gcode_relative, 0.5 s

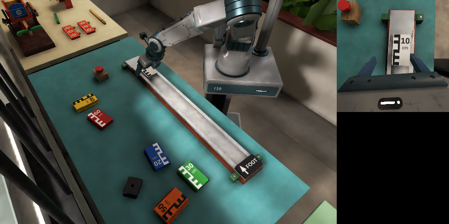R 126 -408 80, -32 -36 -88, -75 66 0, 90. Base. Camera 998 -218 785, -65 -6 -75, -9 100 -1

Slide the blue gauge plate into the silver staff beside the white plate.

G91 G1 X88.0 Y9.8 Z8.7 A0.2 B-0.2 C35.9 S89.9
